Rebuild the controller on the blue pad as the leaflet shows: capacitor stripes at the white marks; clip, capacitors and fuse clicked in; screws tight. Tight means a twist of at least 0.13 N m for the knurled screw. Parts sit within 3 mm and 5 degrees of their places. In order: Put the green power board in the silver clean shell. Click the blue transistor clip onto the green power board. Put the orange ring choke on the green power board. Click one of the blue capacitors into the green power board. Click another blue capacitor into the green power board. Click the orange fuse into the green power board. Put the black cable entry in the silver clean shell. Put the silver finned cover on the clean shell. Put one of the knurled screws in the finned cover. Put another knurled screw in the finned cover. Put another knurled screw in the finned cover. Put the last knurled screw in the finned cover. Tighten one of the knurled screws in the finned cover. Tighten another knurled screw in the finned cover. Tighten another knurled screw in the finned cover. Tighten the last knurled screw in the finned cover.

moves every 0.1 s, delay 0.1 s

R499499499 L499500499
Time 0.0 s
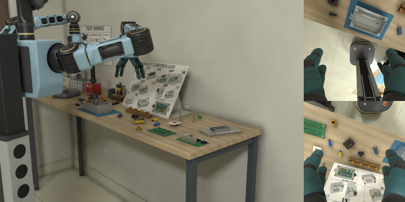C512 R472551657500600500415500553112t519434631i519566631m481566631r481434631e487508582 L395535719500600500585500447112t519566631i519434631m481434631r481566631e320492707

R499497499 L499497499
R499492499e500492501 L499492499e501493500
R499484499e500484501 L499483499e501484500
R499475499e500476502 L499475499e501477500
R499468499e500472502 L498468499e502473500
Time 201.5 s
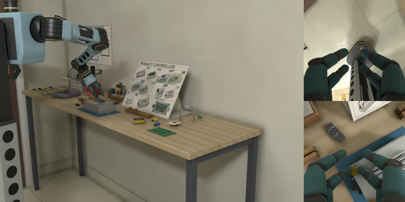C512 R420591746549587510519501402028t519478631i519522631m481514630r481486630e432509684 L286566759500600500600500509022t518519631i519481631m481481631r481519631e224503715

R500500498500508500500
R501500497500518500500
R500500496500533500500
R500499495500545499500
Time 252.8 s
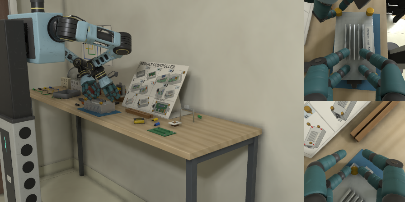C512 R446591719549587496491501400028t519478631i519522631m481514629r481486629e463513667 L414592735539582459427501432017t518516631i519484631m481484631r481516631e331508783

R496500495499574500500
R494500496499575500500e483517510
R494500497500575500500
R493500499500575500500
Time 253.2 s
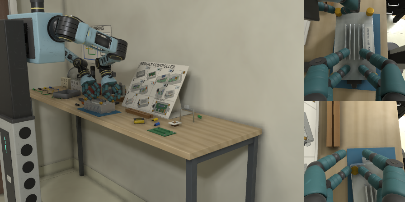C512 R445591716526587458415500447028t519478631i519522631m481515629r481486629e457521671 L414592735540582459427501432017t518516631i519484631m481484631r481516631e331508783

R493500500500576500500
R493500501500576500500
R494500502500576501500e512513475
R495500504499575501500e516511466
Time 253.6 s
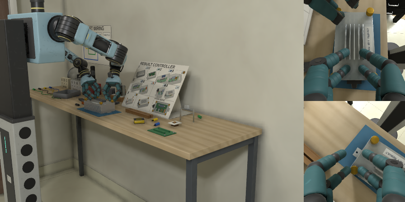C512 R442591716491587452402500519028t519478631i519522631m481514629r481486630e456526669 L414592735539582459427501432017t518516631i519484631m481484631r481516631e331508783

R496500505499575501500
R497500506500575501500 Lm500494502
R498500506500575501500
R500500506500575501500
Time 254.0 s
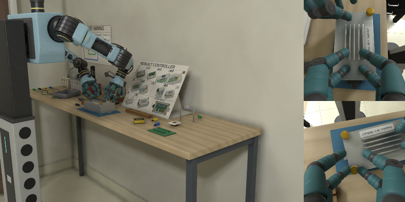C512 R439591718457587476451500587028t519478631i519522631m481513628r481485630e461530656 L414592735540582459427501432017t518516631i519484631m481484631r481516631e331508783

R501500506500575501500 Lr500513505
R503500506501575501500
R504500505501575501500e501504443
R505500504501575501500 Lr500514504
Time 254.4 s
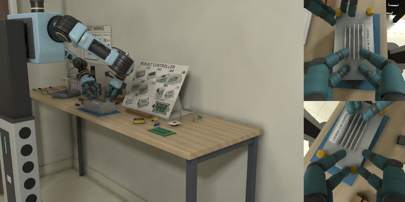C512 R439592721456587521544500590028t519478631i519522631m481514628r481485630e464534636 L414592735539582459427501432017t518516631i519484631m481484631r481515631e331508783

R505500503501575501500 Lm500495501
R505500502502575501500 Lr500515504
R505499501502573500500
R505499500502563500500
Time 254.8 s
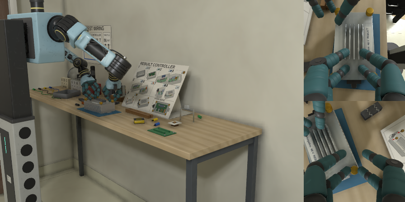C512 R441592723483588545594500535028t519478631i519522631m481514628r481486629e462537623 L414592735539582458427500432017t518516631i519484631m481483631r481515631e331508783

R504499500502550500500 L499510499
R503499500502532499500 Lm500496501
hold
Lm500497501r500515503
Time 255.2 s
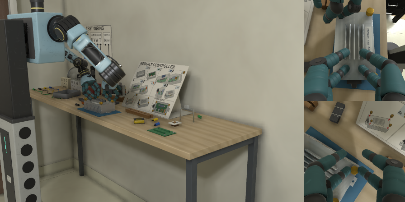C512 R443591723513587548596501472028t519478631i519522631m481514628r481486629e455544622 L414592735539582458427500432017t518516631i519484631m481483631r481516632e332508783

hold
hold
Lm500497501
Rm500510499r500490499
Rm500508498r500492498
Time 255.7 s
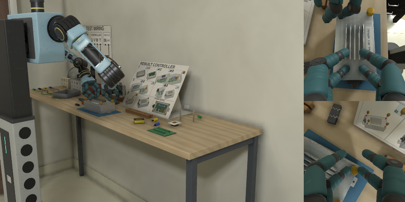C512 R444591723515586548595500470028t519478631i519522631m481514628r481486629e454545623 L414592735539582459427501432017t518516631i519484631m481484631r481517631e332508783

hold
Rm500507500r500492500
Rm500503503r500497502 Lm500497501r500513504
Rm500500503r500499503
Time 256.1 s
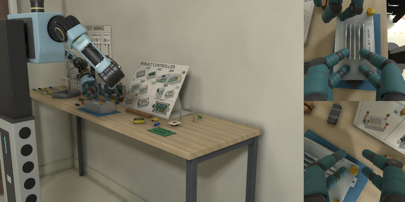C512 R444591723515586548595500470028t519478631i519522631m481523627r481477628e454545623 L414592735539582459427501432017t518516631i519484631m481484631r481517631e332508783

Rm500499503
Rm500499502
Rr500501501
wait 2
R499500500500488500500 Lr500512504
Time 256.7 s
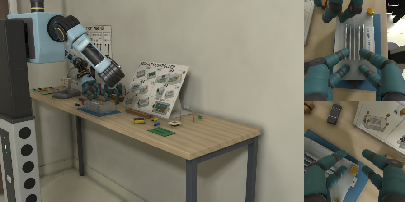C512 R444591723515586548595500470028t519478631i519522631m481523631r481477631e454545623 L414592735539582459427501432017t518516631i519484631m481483631r481517631e332508783

R498499500500475500500 Lm500498501
R497499500500455500500
R496498499500441500500
R496497499500431501500
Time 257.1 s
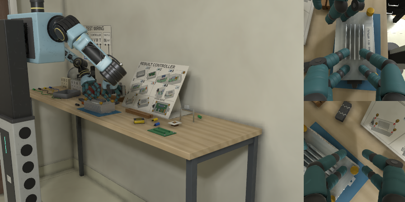C512 R443591723504587549600500493028t519478631i519522631m481523631r481477631e457542621 L414592735539582459427501432017t518516631i519484631m481483631r481517631e332508783

R496497498500427501500
R496497498501425502500
R496497497501425502500
R496497496501424502500
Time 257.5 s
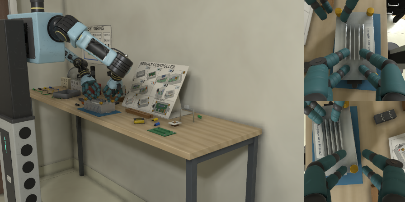C512 R441591722468588536574500567028t519478631i519522631m481523631r481477631e464535626 L414592735539582459427501432017t518516631i519484631m481483631r481517631e332508783

R497497496500424502500
R498498495500424501500 Lm500499501
R500498495500424501500 Lr500511504
R501498495499424500500e485483563
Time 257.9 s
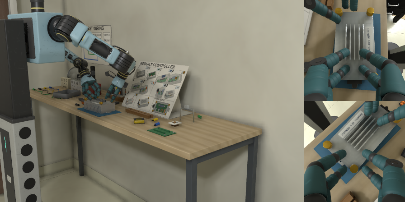C512 R439591719450587499497499600028t519478631i519522631m481523631r481477631e464532644 L414592735539582459427500432017t518516631i519484631m481483631r481517631e332508783

R502498495499424500500e483481558
R504498496499424499500
R505498497499424499500 Lr500511504
R506498499499424499500
